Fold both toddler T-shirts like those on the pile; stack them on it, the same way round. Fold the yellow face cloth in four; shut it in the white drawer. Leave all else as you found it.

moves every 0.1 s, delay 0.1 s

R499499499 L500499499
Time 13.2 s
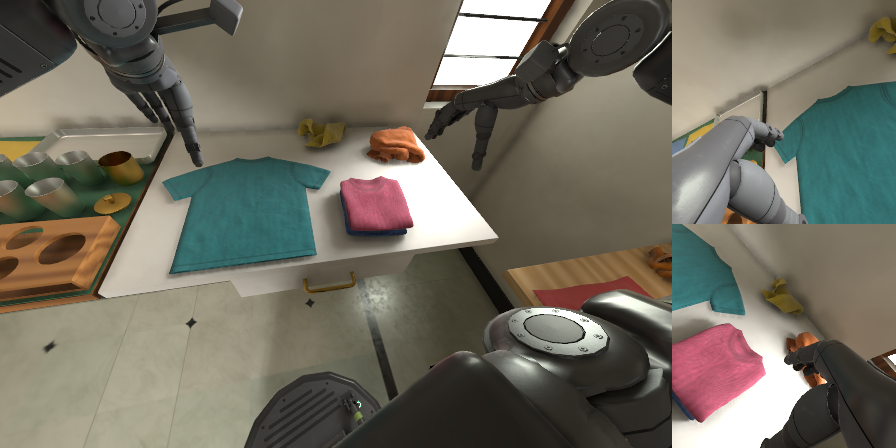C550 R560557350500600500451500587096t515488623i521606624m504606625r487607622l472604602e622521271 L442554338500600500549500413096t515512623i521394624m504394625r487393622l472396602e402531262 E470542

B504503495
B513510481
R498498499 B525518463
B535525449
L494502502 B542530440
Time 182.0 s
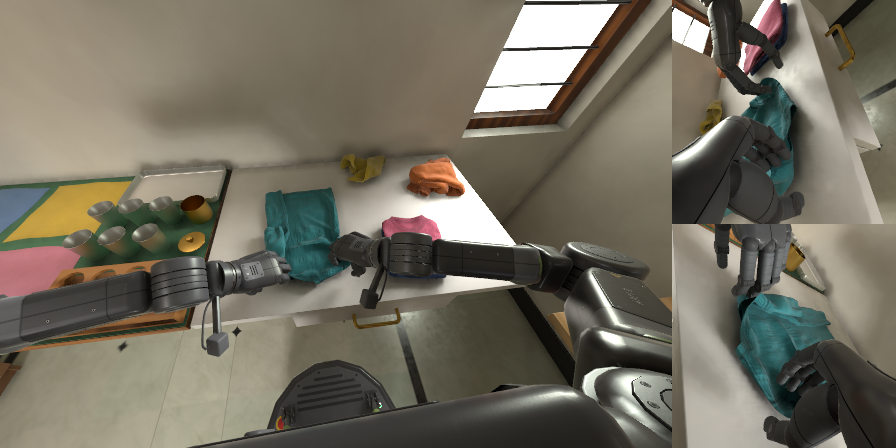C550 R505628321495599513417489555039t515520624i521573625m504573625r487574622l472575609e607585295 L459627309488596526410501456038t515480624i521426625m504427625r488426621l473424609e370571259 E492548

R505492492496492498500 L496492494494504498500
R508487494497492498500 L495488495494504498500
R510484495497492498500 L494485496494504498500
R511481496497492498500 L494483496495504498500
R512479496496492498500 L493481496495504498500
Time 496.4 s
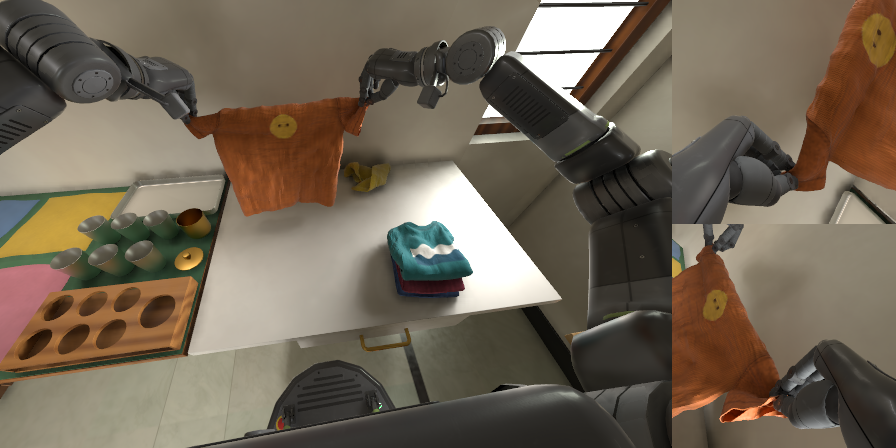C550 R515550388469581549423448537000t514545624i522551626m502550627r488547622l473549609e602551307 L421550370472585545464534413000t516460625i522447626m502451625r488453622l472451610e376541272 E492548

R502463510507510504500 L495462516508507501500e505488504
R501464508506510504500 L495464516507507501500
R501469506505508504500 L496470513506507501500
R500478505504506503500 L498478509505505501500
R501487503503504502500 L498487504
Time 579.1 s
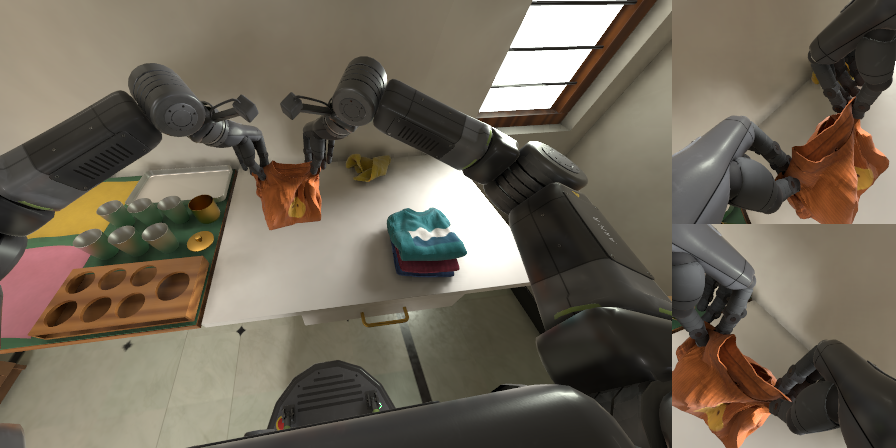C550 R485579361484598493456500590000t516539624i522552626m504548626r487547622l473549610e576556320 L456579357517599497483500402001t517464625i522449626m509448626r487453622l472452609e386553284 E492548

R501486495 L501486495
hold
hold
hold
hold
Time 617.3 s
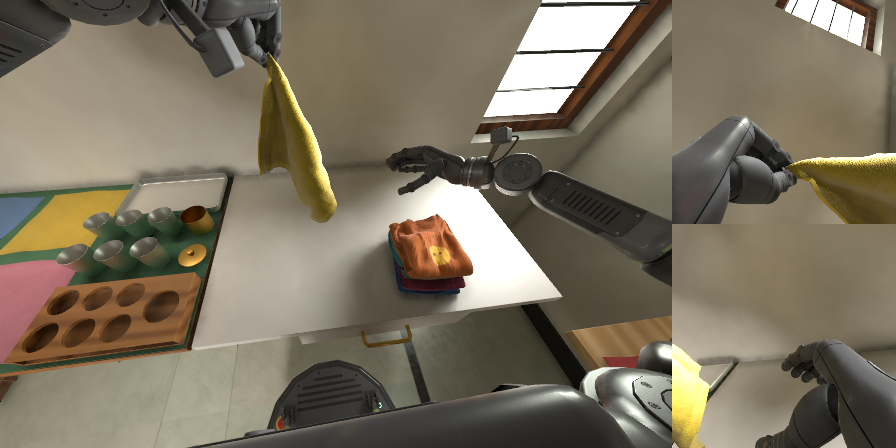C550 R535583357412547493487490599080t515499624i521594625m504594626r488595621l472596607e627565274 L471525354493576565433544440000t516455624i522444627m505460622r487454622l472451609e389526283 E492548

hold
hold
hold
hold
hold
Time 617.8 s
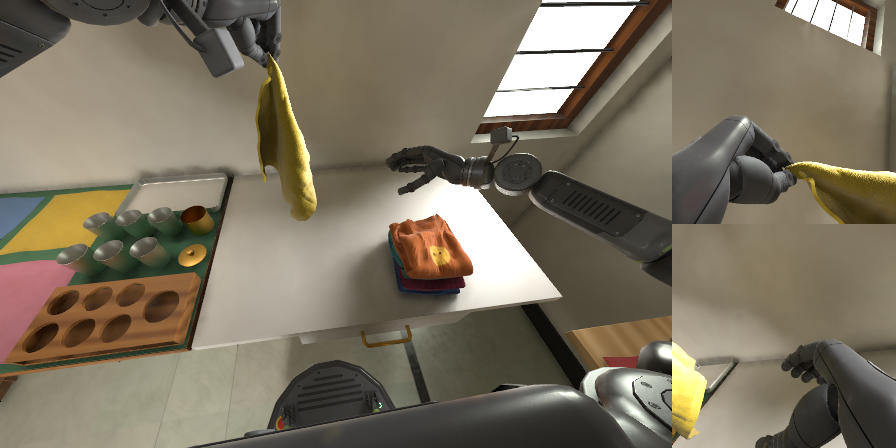C550 R535583357412547493487490599080t515499624i521594625m504594626r488595621l472596607e627565274 L471525354493576565433544440000t516455624i522444627m505460622r487454622l472451609e389526283 E492548

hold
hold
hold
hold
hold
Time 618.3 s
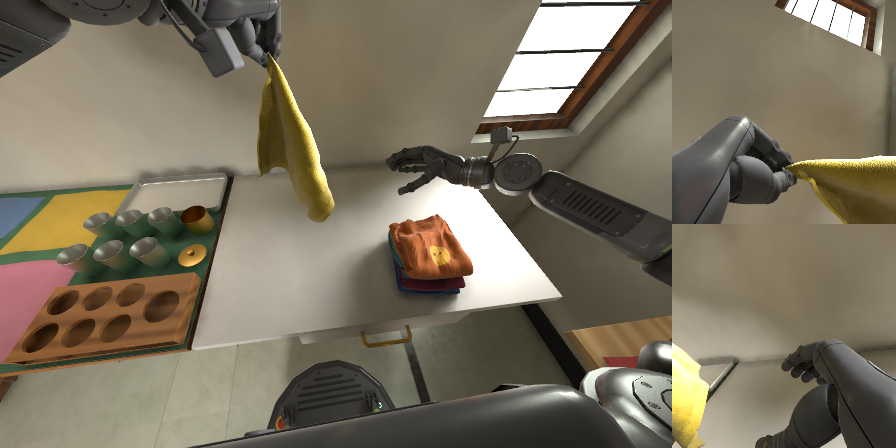C550 R535583357412547493487490599080t515499624i521594625m504594626r488595621l472596607e627565274 L471525354493576565433544440000t516455624i522444627m505460622r487454622l472451609e389526283 E492548

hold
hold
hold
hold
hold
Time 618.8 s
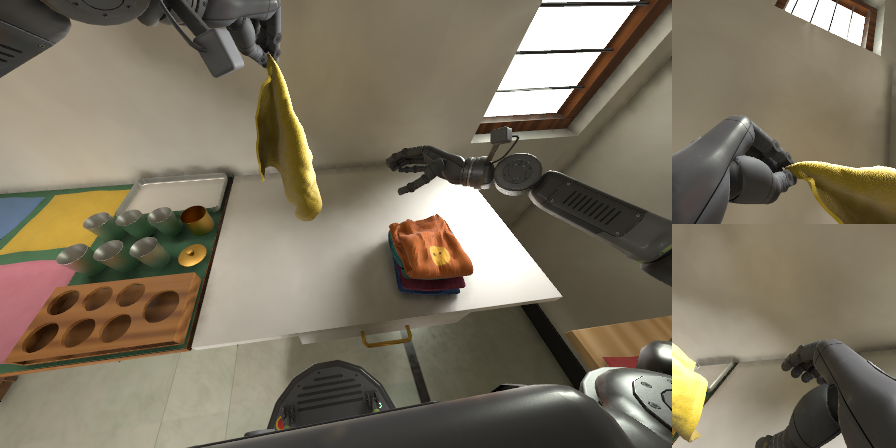C550 R535583357412547493487490599080t515499624i521594625m504594626r488595621l472596607e627565274 L471525354493576565433544440000t516455624i522444627m505460622r487454622l472451609e389526283 E492548

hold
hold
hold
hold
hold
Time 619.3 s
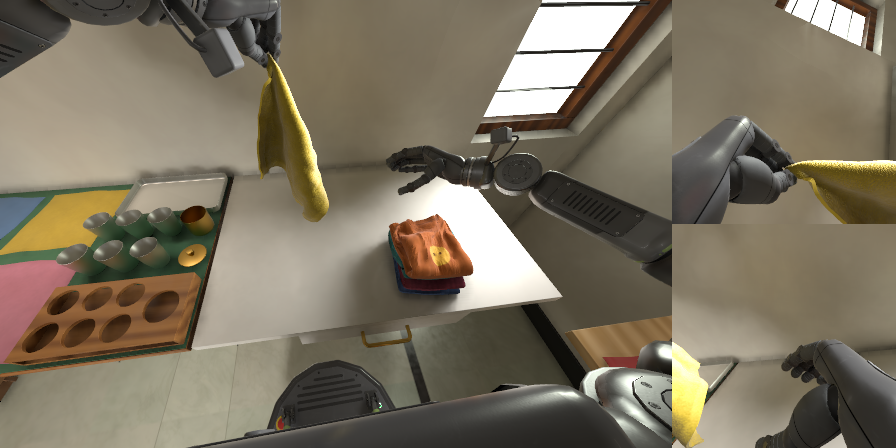C550 R535583357412547493487490599080t515499624i521594625m504594626r488595621l472596607e627565274 L471525354493576565433544440000t516455624i522444627m505460622r487454622l472451609e389526283 E492548

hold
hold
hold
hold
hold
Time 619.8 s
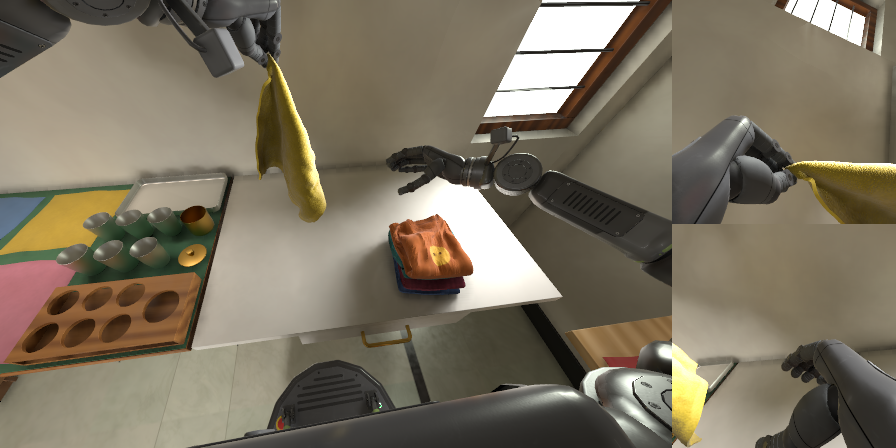C550 R535583357412547493487490599080t515499624i521594625m504594626r488595621l472596607e627565274 L471525354493576565433544440000t516455624i522444627m505460622r487454622l472451609e389526283 E492548

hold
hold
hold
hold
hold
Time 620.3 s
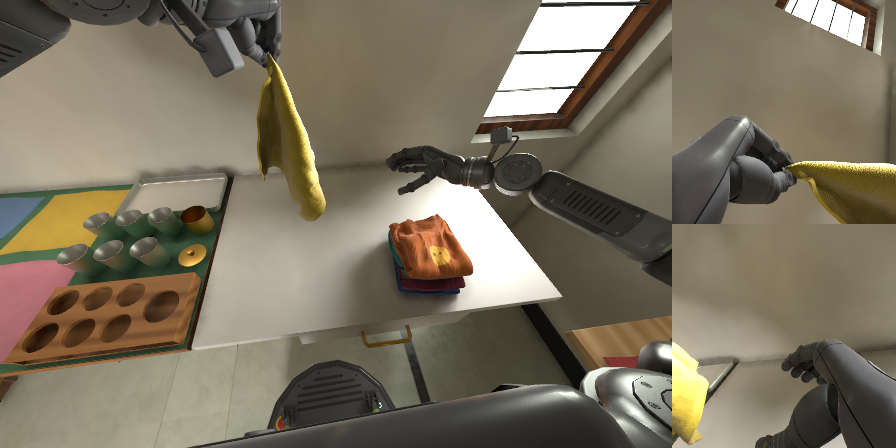C550 R535583357412547493487490599080t515499624i521594625m504594626r488595621l472596607e627565274 L471525354493576565433544440000t516455624i522444627m505460622r487454622l472451609e389526283 E492548

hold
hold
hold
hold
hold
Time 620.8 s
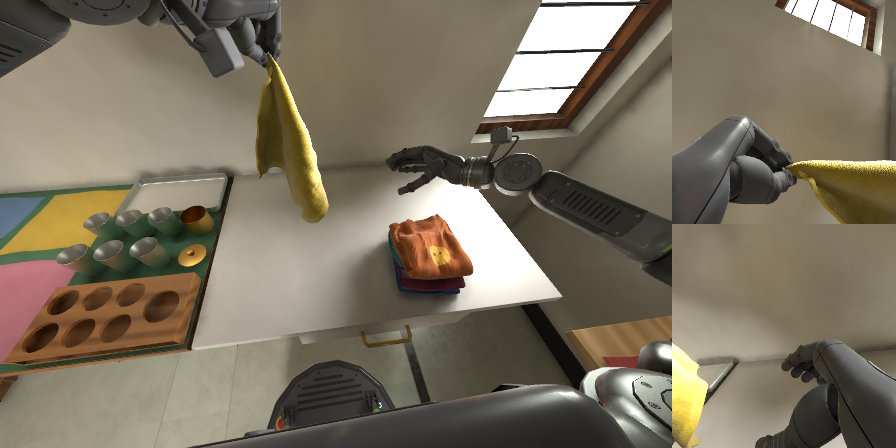C550 R535583357412547493487490599080t515499624i521594625m504594626r488595621l472596607e627565274 L471525354493576565433544440000t516455624i522444627m505460622r487454622l472451609e389526283 E492548

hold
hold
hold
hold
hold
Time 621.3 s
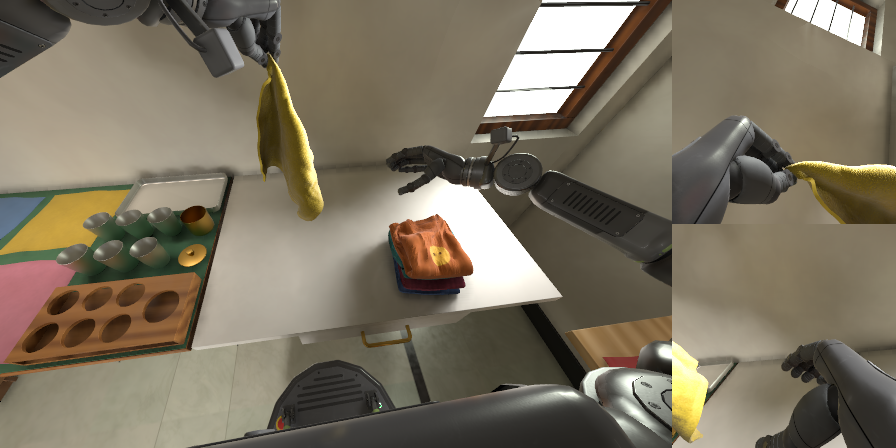C550 R535583357412547493487490599080t515499624i521594625m504594626r488595621l472596607e627565274 L471525354493576565433544440000t516455624i522444627m505460622r487454622l472451609e389526283 E492548

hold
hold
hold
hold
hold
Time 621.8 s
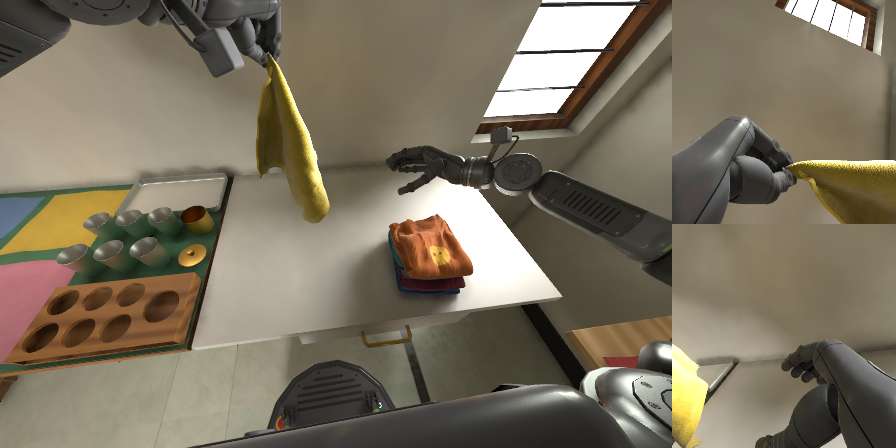C550 R535583357412547493487490599080t515499624i521594625m504594626r488595621l472596607e627565274 L471525354493576565433544440000t516455624i522444627m505460622r487454622l472451609e389526283 E492548

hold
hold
R496499503500499501500
R491500507500499502500
R486502513499498503500
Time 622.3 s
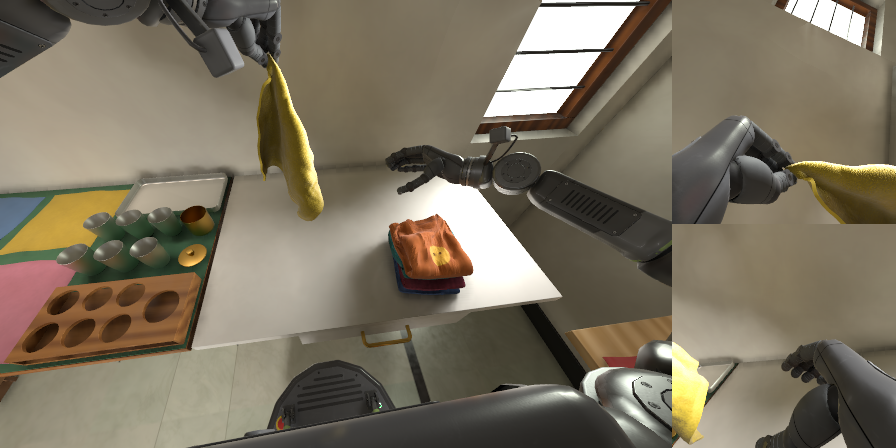C550 R533583359411546492486490598080t515499624i521594625m504594626r488595621l472596607e626567276 L471525354493576565433544440000t516455624i522444627m505460622r487454622l472451609e389526283 E492548

R483503516499497504500
R481503518499497505500
R481503518500497505500
R480502518500497505500
R480502517499497505500
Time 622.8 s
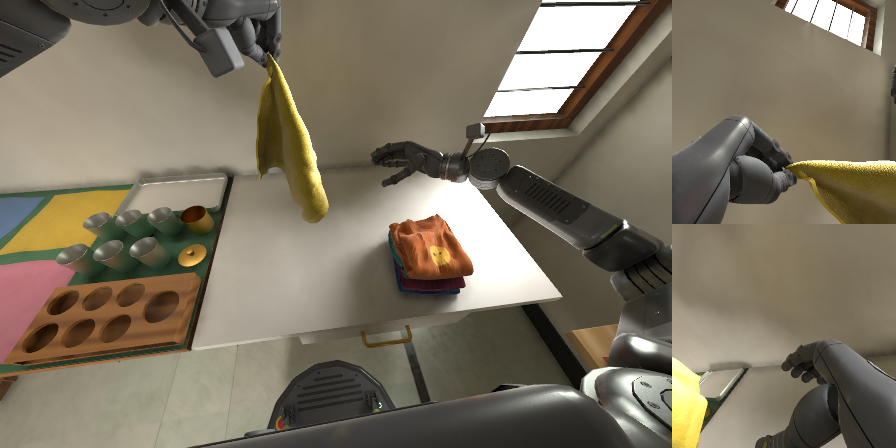C550 R525585367409538486481490598080t515499624i521594625m504594626r488595621l472596607e618576286 L471525354493576565433544440000t516455624i522444627m505460622r487454622l472451609e389526282 E492548

R480502516499497505500
R480502516499496505500
R479503516498495506500
R479503515497495506500
R483502512498496506500
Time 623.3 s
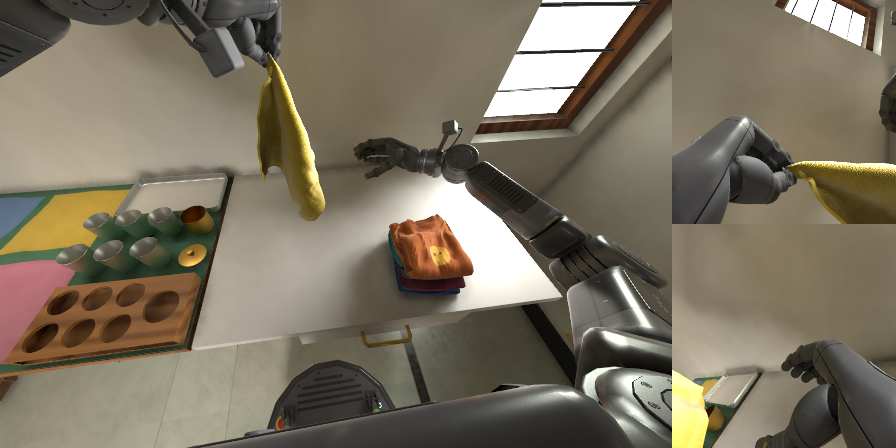C550 R515586376407528478475491596080t515499624i521594625m504594626r488595621l472596607e605585296 L471525354493576565433544440000t516455624i522444627m505460622r487454622l472451609e389526282 E492548

R487501509499497504500
R493501504499499502500
hold
hold
hold
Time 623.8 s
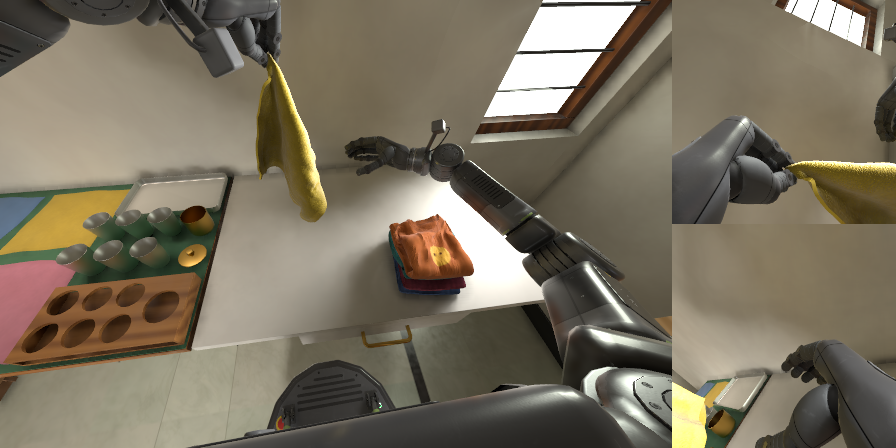C550 R511587378406524475473491596080t515499624i521594625m504594626r488595621l472596607e600587298 L471525354493576565433544440000t516455624i522444627m505460622r487454622l472451609e389526282 E492548

R499499499
hold
hold
hold
hold
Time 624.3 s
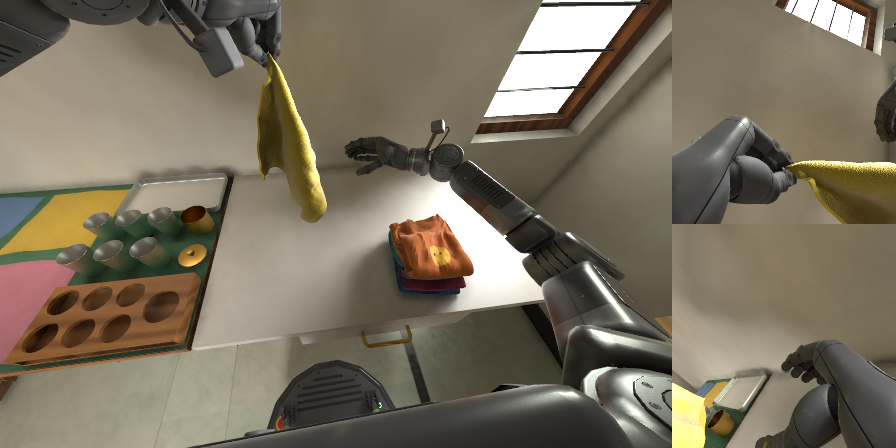C550 R511587378406524475473491596080t515499624i521594625m504594626r488595621l472596607e600587299 L471525354493576565433544440000t516455624i522444627m505460622r487454622l472451609e389526282 E492548

hold
hold
hold
hold
hold
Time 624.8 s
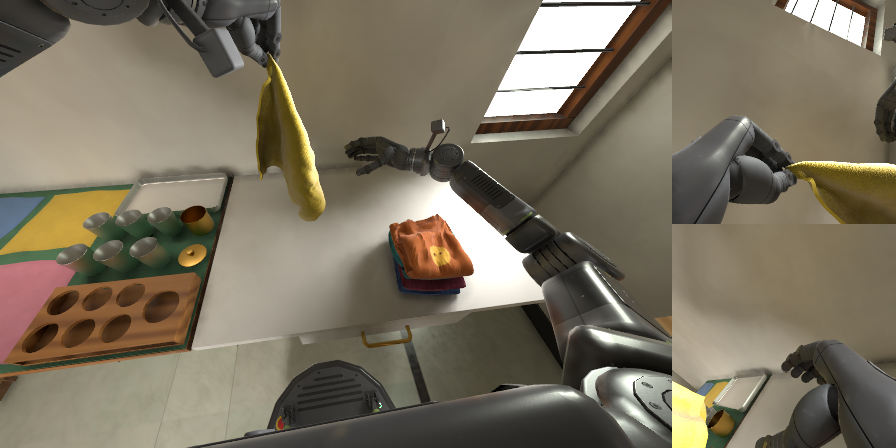C550 R511587378406524475473491596080t515499624i521594625m504594626r488595621l472596607e600587299 L471525354493576565433544440000t516455624i522444627m505460622r487454622l472451609e389526282 E492548

hold
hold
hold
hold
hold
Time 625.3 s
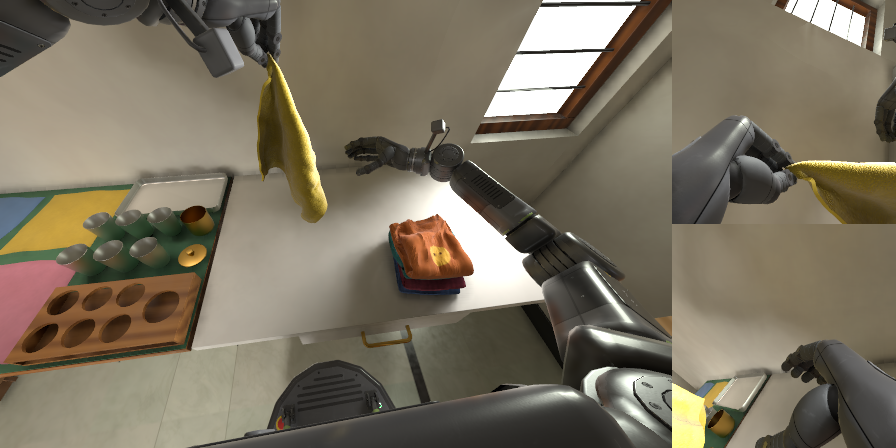C550 R511587378406524475473491596080t515499624i521594625m504594626r488595621l472596607e600587299 L471525354493576565433544440000t516455624i522444627m505460622r487454622l472451609e389526282 E492548

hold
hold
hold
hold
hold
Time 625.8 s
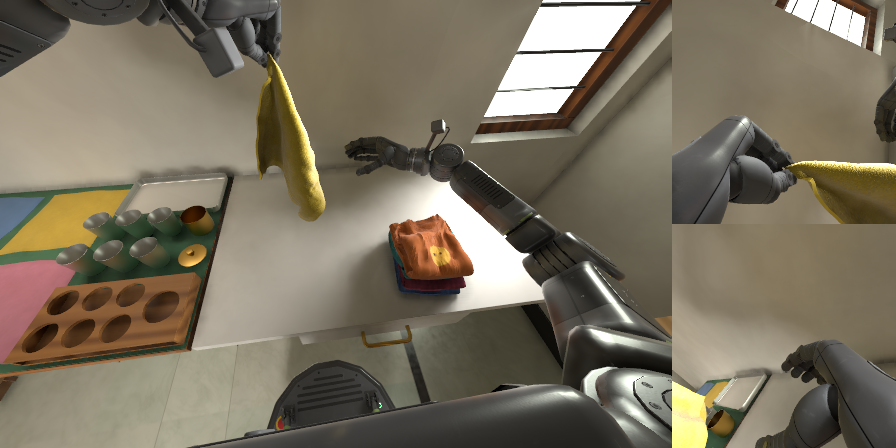C550 R511587378406524475473491596080t515499624i521594625m504594626r488595621l472596607e600587299 L471525354493576565433544440000t516455624i522444627m505460622r487454622l472451609e389526282 E492548

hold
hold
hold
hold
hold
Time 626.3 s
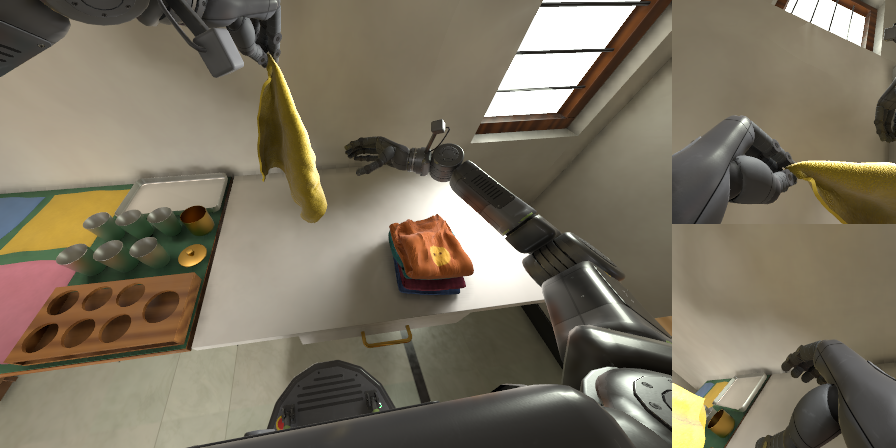C550 R511587378406524475473491596080t515499624i521594625m504594626r488595621l472596607e600587299 L471525354493576565433544440000t516455624i522444627m505460622r487454622l472451609e389526282 E492548

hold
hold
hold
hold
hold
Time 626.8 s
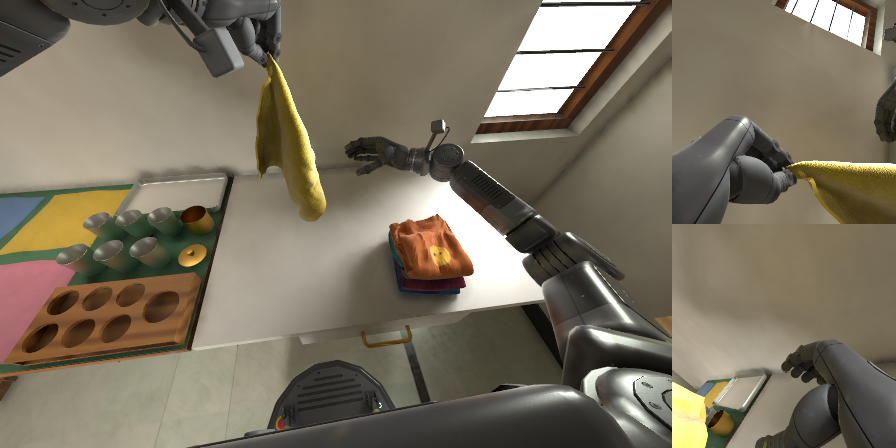C550 R511587378406524475473491596080t515499624i521594625m504594626r488595621l472596607e600587299 L471525354493576565433544440000t516455624i522444627m505460622r487454622l472451609e389526282 E492548

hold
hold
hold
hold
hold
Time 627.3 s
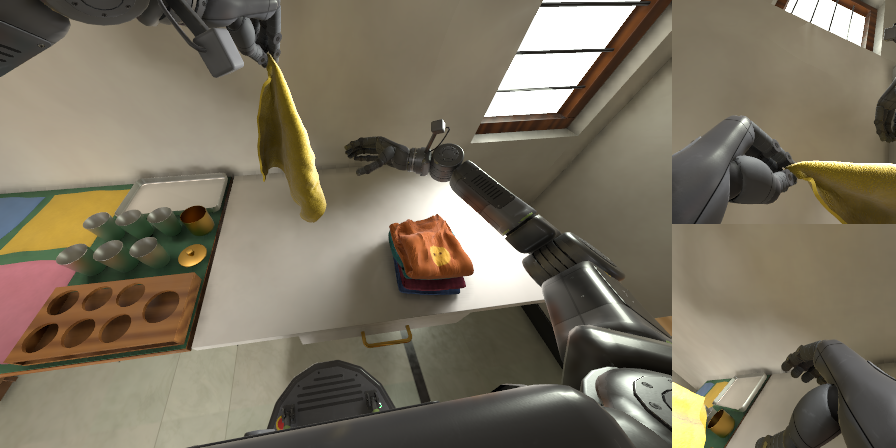C550 R511587378406524475473491596080t515499624i521594625m504594626r488595621l472596607e600587299 L471525354493576565433544440000t516455624i522444627m505460622r487454622l472451609e389526282 E492548

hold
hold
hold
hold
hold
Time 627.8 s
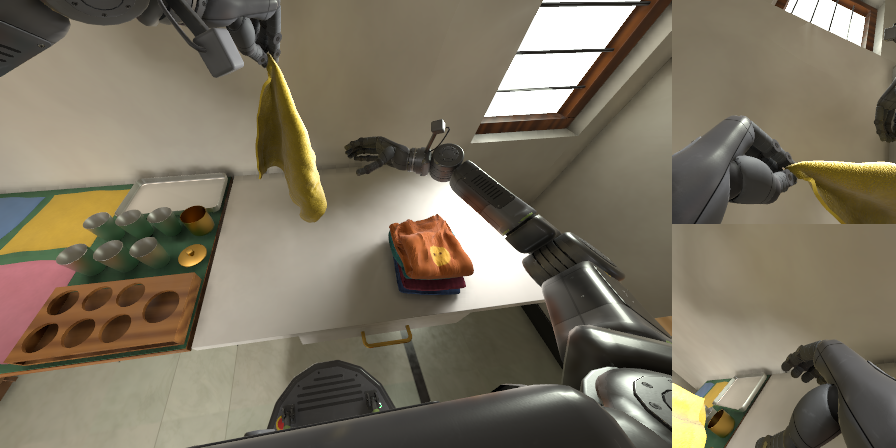C550 R511587378406524475473491596080t515499624i521594625m504594626r488595621l472596607e600587299 L471525354493576565433544440000t516455624i522444627m505460622r487454622l472451609e389526282 E492548

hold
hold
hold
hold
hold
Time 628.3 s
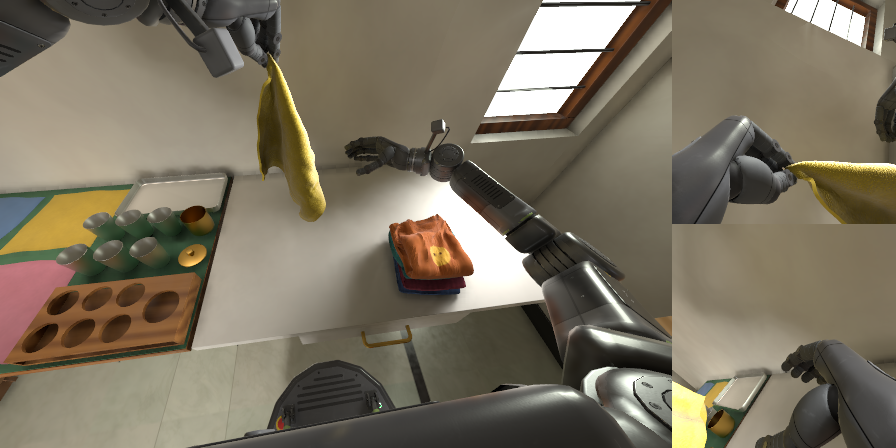C550 R511587378406524475473491596080t515499624i521594625m504594626r488595621l472596607e600587299 L471525354493576565433544440000t516455624i522444627m505460622r487454622l472451609e389526282 E492548

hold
R504498498501499498500 L498499492498501500500
R509498498502499495500 L496499485496503500500
R516497498504498491500e511484500 L494499476494505500500
R520498497505498488500 L493500470492506499500
R523497496505497487500 L493502468491507499500
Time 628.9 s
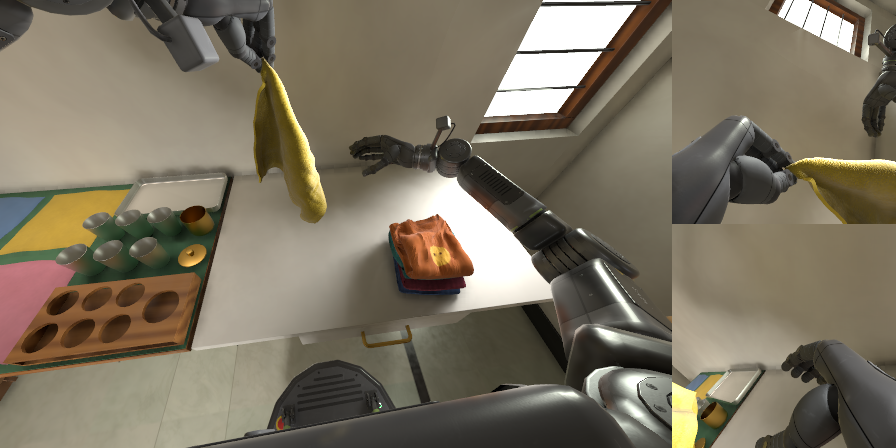C550 R517587378410535475470490595080t515499624i521594625m504594626r488595621l472596607e604582298 L470525346496581559430540441000t516455624i522444627m505460622r487454622l472451609e386526279 E492548

R523498495505497487500 L492503469491507499500
R522499495505497487500 L492504470491507500500
R522499494505497487500 L492505471490507500500
R523499493506497486500 L492507471490507500500
R524500492507496486500 L492509471490506499500e488504486
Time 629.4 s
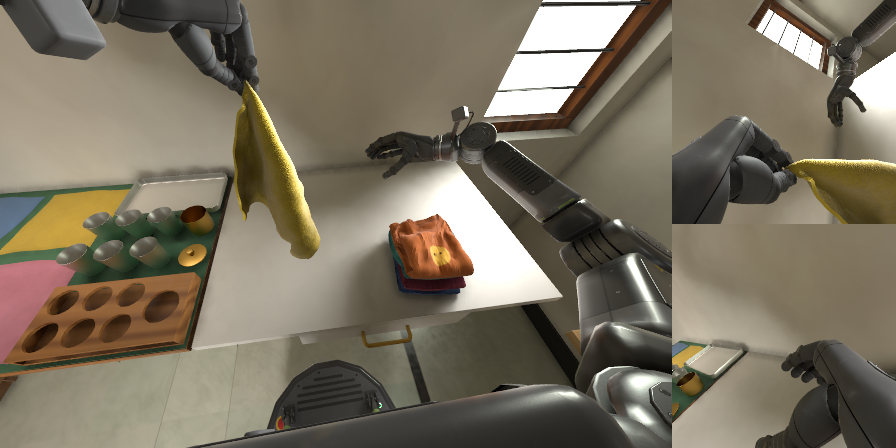C550 R529588375422557475463490592080t515499624i521594625m504594626r488595621l472596607e610575296 L466529331503589545423531444000t516455624i522444627m505460622r487454622l472451609e380528273 E492548

R525500490507496486500 L492513470491505499500
R525500488507496486500 L491516470491505500500
R524501488507495486500 L491520473491505500500
R522501490507495486500 L493521478491505500500
R518502494506496487500 L496522487492504500500
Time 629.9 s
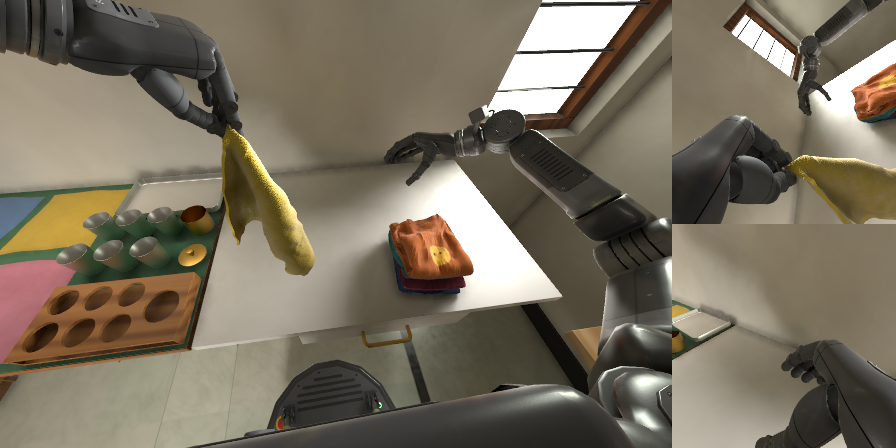C550 R542589371440577478453489588080t515499624i521594625m504594626r488595621l472596607e616569292 L463538318507595531419523447000t516455624i522443627m505460622r487454622l472451609e374532266 E492548

R514501498506496488500 L498522495493503500500
R511501500506496489500 L500523504495500499500
R510501500506496490500 L502524510497499499500
R508501500506497491500 L504526515497498500500
R508500500507497491500 L505527518
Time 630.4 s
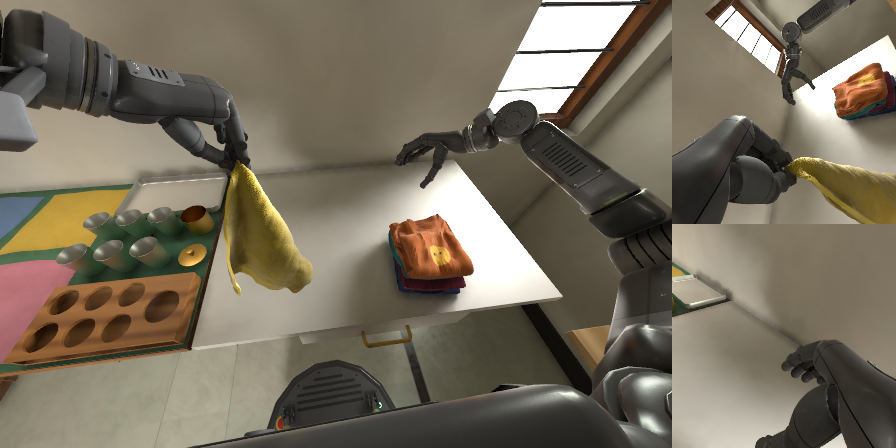C550 R549591371457588483446489583080t515499624i521594625m504594626r488595621l472596607e617567291 L463550320508597522418519446000t516455624i522443627m505460622r487454622l472451609e374538268 E492548

R507501500507497491500e502493499 L505526521498498500500
R505501499506496490500 L505526522498498499500
R503500498506496491500 L505526522498498499500
R501500498506497491500 L505526520498499500500e506509511
R500501499505498494500 L505524519498499500500
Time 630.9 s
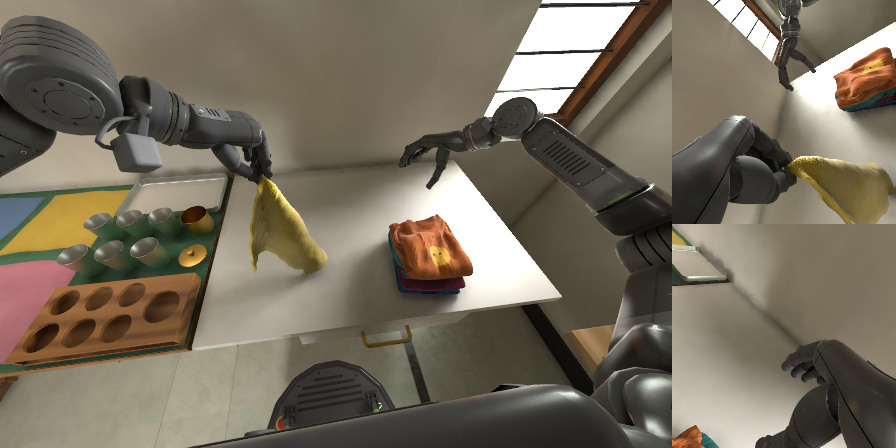C550 R552592371472596491439489579080t515499624i521594625m504594626r488595621l472596607e618564290 L466564331508598519420517443000t516455624i522443627m505460622r487454622l472451609e377544274 E492548

R498500499503498496500 L505523518
R499500500502499497500 L506523518499498499500
R498500501502499497500 L506523519499498499500
R498500502502499497500 L506523519
R498500502503498498500 L506522519499499500500
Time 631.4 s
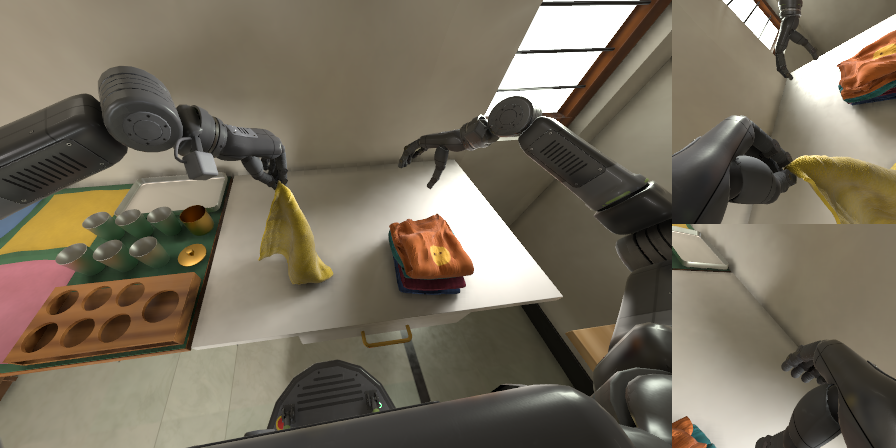C550 R552593372478597495437490577080t515499624i521594625m504594626r488595621l472596607e617564291 L469576340508598516421516440000t516455624i522443627m505460622r487454622l472451609e381549279 E492548

R499500502503498497500 L506522519499499500500
R499501503 L507522519499499499500
R498500503502499497500 L506521520499499499500
R498500503502499497500 L506522520499499500500e513507512
R498500503503498497500 L506522520499498500500
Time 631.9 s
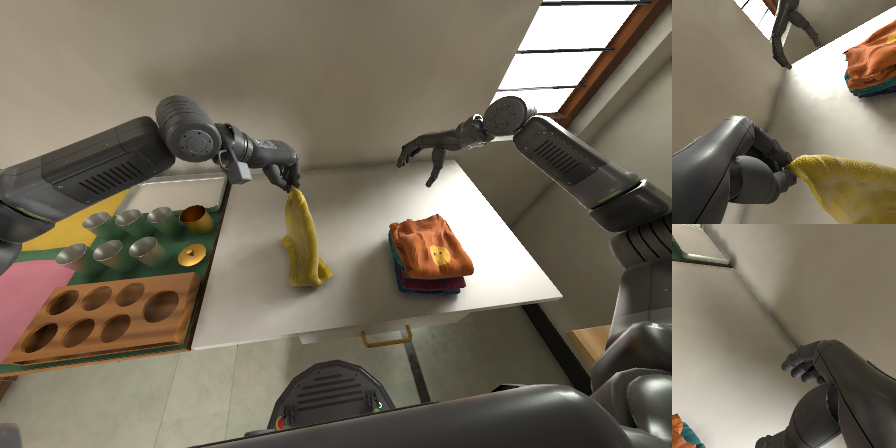C550 R552594374483598498434490575080t515499624i521594625m504594626r488595621l472596607e616564293 L473588351508599514423515439000t516455624i522443627m505460622r487454622l472451609e386554285 E492548

R498500503503498498500 L507522520499498500500
R498501502502498497500 L507523519
R498501502502499497500 L507522519499499499500
R498501502502499498500 L506521519499499499500
R497500501502498498500 L506522519498499500500
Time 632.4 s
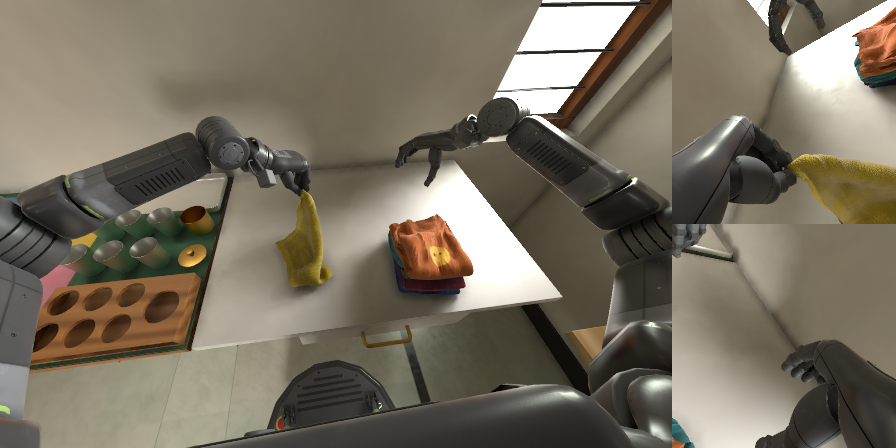C550 R551595376487599502432490573080t515499624i521594625m504594626r488595621l472596607e615565294 L477600361509599511424514436000t516455624i522443627m505460622r487454622l472451609e394560291 E492548

R497501501502498498500 L507522520499498500500
R496501501502498498500 L507522520499498500500
R495502502502498498500 L507522520
R495502501502497498500 L507522520499499500500
R495501501502497498500 L507522519499498500500
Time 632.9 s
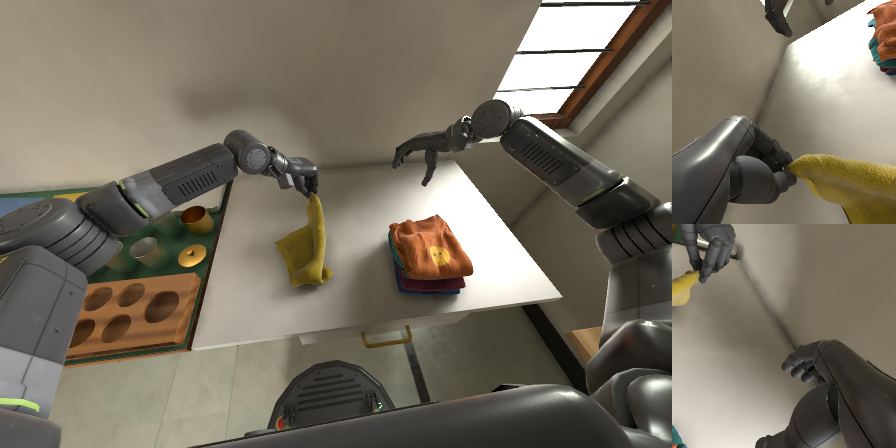C550 R550597378490599504429490569080t515499624i521594625m504594626r488595621l472596607e613565295 L481612372508599509425512434000t516455624i522443627m505460622r487454622l472451609e404566296 E492548

R495501500502498498500 L506522519499498500500e522508510
R496500500502498499500 L506523518499498500500
R497500499502498499500 L505523517
L505524515499499501500
L505525514
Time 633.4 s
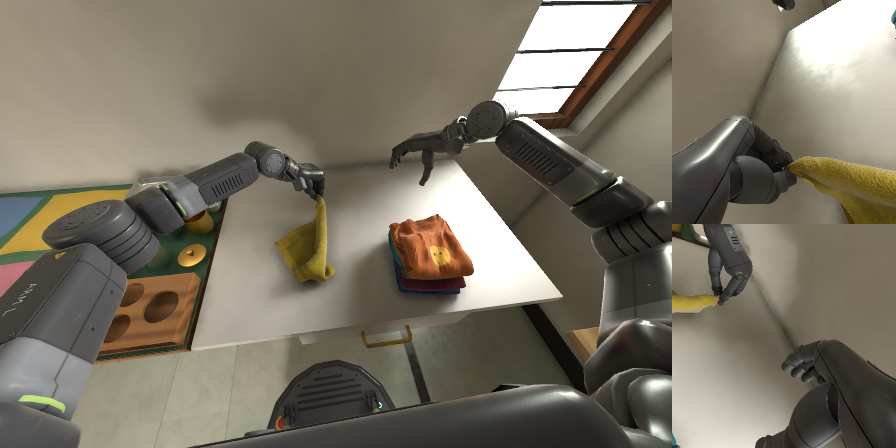C550 R548597378492599507426489567080t515499624i521594625m504594626r488595621l472596607e613566296 L484624381507600506427510432000t516455624i522443627m505460622r487454622l472451609e415571300 E492548

L504520511500500501500
L503516507
R499498499 L501507504
hold
hold
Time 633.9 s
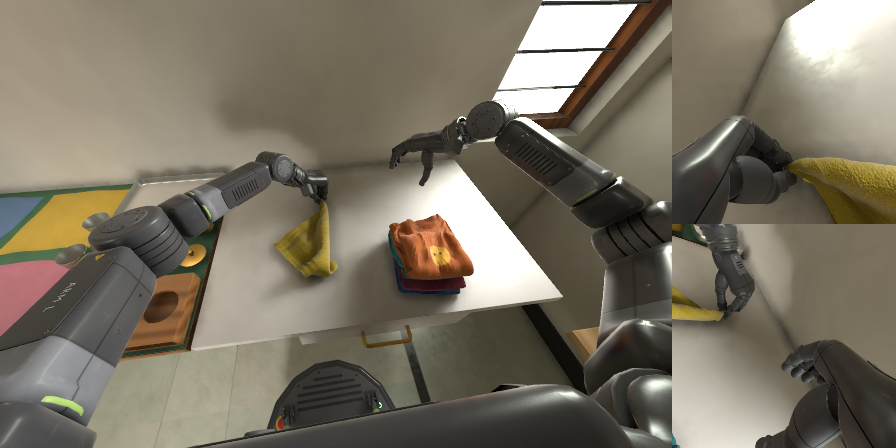C550 R548597378492599507426489567080t515499624i521594625m504594626r488595621l472596607e613566296 L485631385507600506427509432000t516455624i522443627m505460622r487454622l472451609e422575302 E492548

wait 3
Lt504466480i497526488m500501499r500496500l499497501
Lt501491494i499508495m499488502r499486501l498488501
Lt499516500i499488499m499473504r499478501l499477501
Lt499526501i499483499m499466505r499475501l501476499
Lt499531502i498482498m500474504r501485499
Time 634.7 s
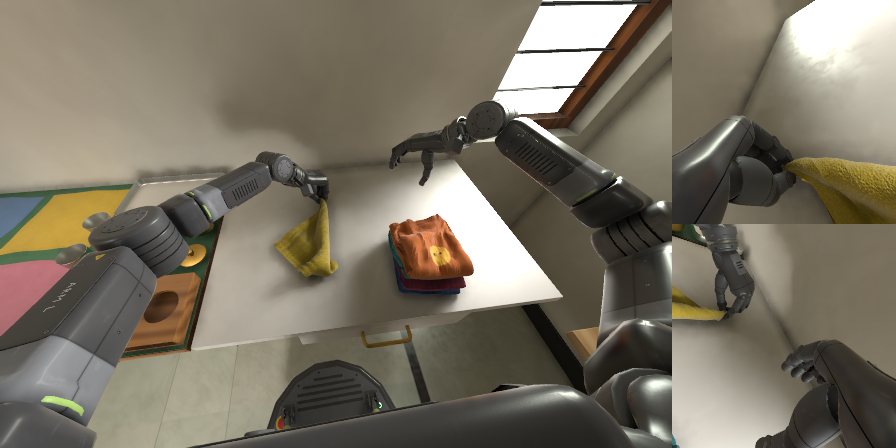C550 R548597378492599507426489567080t515499624i521594625m504594626r488595621l472596607e613566296 L485631385507600506427509432003t516460623i522438626m504445624r486437623l470435611e422574302 E492548

Lt500518501i499489499m500488500r501492499
Lt500505500i500497499
hold
hold
Li500501500
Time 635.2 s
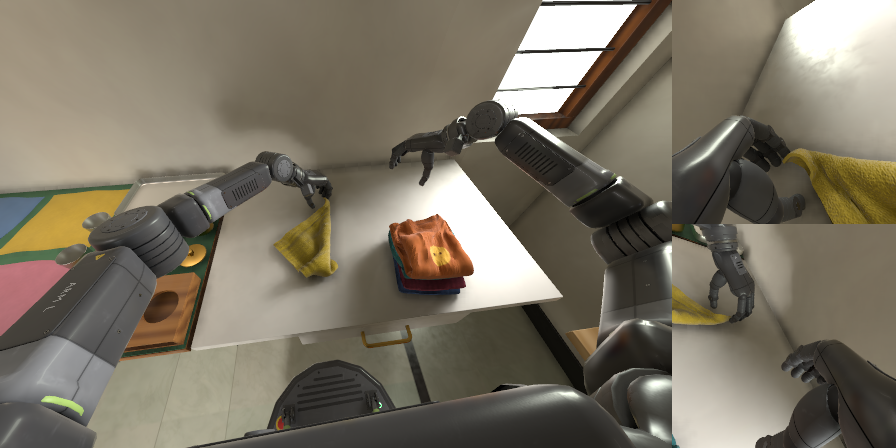C550 R548597378492599507426489567080t515499624i521594625m504594626r488595621l472596607e613566296 L485631385507600506427509432040t515481624i521425625m504426625r487426622l472423609e422574302 E492548

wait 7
R496499499t500503500i500497500m500497500r500496500l500497501 L499490499
R492500499t500509500i500491500m500491500r500491500l500492502 L499481499
R487501500t500512500i500488500m500488500r500488500l500490502 L499472500
R483503501t500512500i500488500m500488500r500488500l500489501 L498470499
R480504502500498499500t500511500i500488500m500488500r500488500 L495474496500502500500e492485501
R477505502500496499500t500509500i500495500m500495500r500495500l500494500e487501512 L489482491500504500500
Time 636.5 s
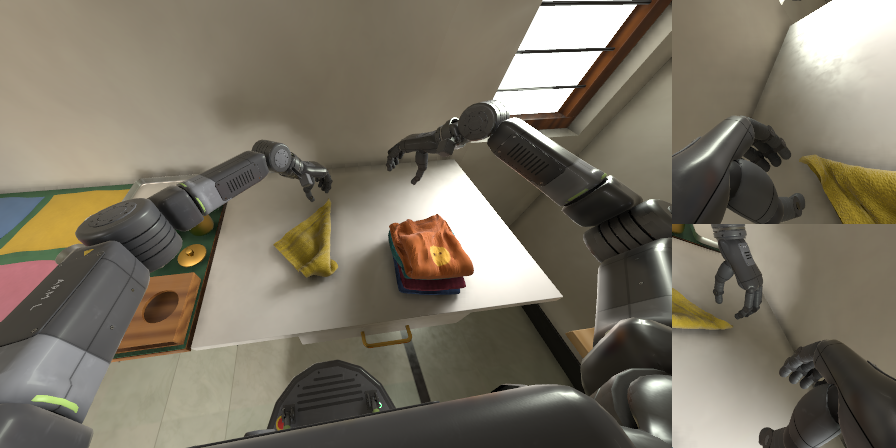C550 R543598379492599507426489566055t515512624i521581625m504582626r488581621l472583609e609567299 L485620385507600506427509432040t515481624i521425625m504426625r487426622l472423609e419569302 E492548

R475506504500494499500t500503500i500495500m500494500r500495500l500495500e484501514 L480487485500505500500
R473506505500494500500t500502500 L472489479500505500500
R471508505500495500500t500502500i500497500m500498500 L466491474500506500500
R470508505500495500500t501515498i500492499m500496499 L464493470499506500500
R470509505500495499500t500502500i500499500m500499500 L464494469499505500500
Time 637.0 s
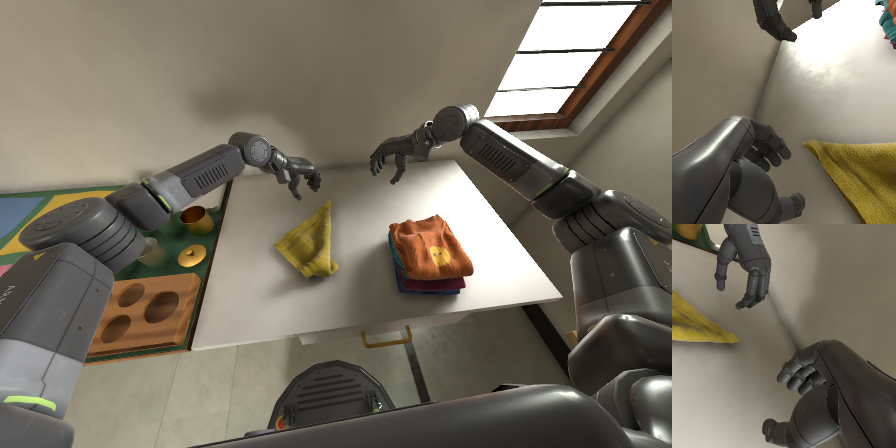C550 R530603381492600506420490559041t515518625i521574625m504574626r488575622l472577609e601569306 L473615376507600506421509439040t515481624i521425625m504426625r487426622l472423609e403568295 E492548

R470510505500495499500i500501500m501500500 L466495468499505500500
R470510504500495499500m500502500 L472497470500506499500
R469511503500494500500 L477498471500507500500
R469512502500494500500 L481501473499508500500
R469513502500494500500 L484503473499508500500e482500483
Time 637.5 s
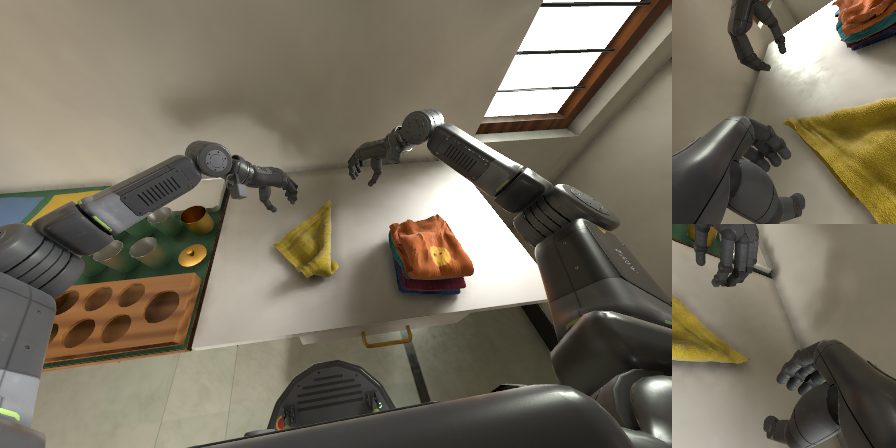C550 R516608384493600504415492551039t515520624i521574625m504574625r488575622l472577609e589572313 L459614361507600505415509448040t515481624i521425625m504426625r487426622l472423609e388569284 E492548

R468513502500494499500 L486506473499508500500
R467514502500493499500 L488508472500508500500
R466515501500493499500e470502509 L490510471500508500500
R467516500500494500500 L492512471500508500500
R473513500501495500500 L494511476500507500500
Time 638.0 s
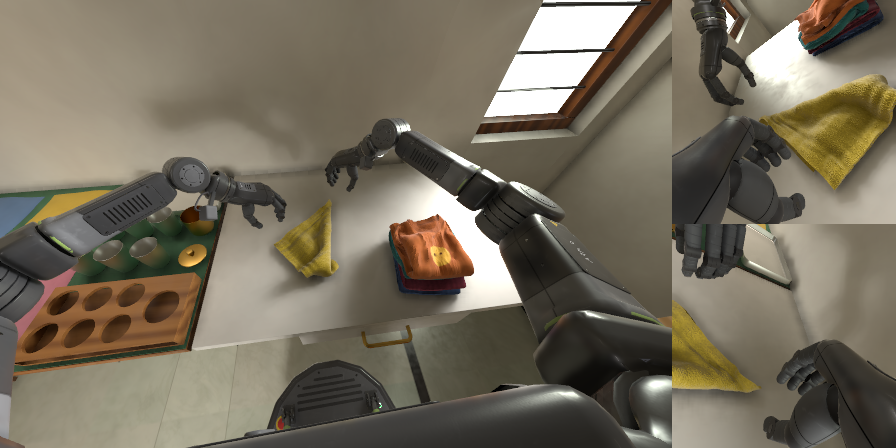C550 R499616385494600503409493541040t515520625i521574625m504575625r488575622l472577609e574574317 L453618348508600504409509460040t515481624i521425625m504426625r487426622l472423609e380570275 E492548

R481510499500496500500 L497508482499505500500
R490505499 L500504490499503500500
hold
L501499499
hold
